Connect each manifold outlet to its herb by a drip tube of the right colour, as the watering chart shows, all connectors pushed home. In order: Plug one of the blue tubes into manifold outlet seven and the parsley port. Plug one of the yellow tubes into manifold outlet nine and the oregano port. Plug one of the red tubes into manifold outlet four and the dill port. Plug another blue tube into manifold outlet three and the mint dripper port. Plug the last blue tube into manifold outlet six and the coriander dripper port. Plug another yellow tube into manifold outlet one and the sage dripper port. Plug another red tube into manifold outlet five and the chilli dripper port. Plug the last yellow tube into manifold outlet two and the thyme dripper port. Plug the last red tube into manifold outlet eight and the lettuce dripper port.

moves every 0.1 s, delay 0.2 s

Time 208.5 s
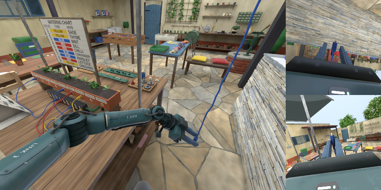C536 R564429321489469594599500512013e620500254 L564613318583551477527499596040e450574301 E500535

L499500501500500500460
hold
L500500500
hold
hold
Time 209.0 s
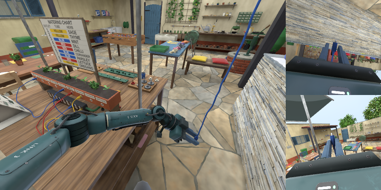C536 R564429321489469594599500512013e620500254 L564613318583551477527499596024e451573301 E500535

hold
hold
hold
hold
R501505500498500500500 L494496500502501502500
R501511500496500500500 L486491500504503503500
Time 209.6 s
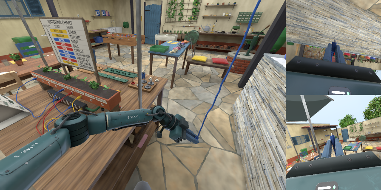C536 R564429321489469594599500512013e620500254 L564613318583551477527499596013e451574301 E500535

R502520500493501499500 L475483499507505505500
R503529500490501499500 L466477498510508507500
R504537500487501499500 L456470498513510510500
R505542499484501499500 L450465497514511512500e464452505
R506544499483501499500e507508493 L446463497514512512500e464451501
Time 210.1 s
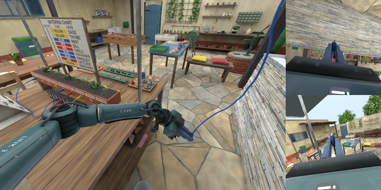C536 R565437321489477597599501511013e622502253 L555607318578559477534492594013e443565304 E500535

R506544499484501499500e507508493 L445463497514512512500
R505545499484501499500e507508495 L446462498515513512500
R505545499483501499500e506508496 L446462498515513512500
R506545498483502499500 L446462498515512513500
R506544498484502499500 L445462499515512513500
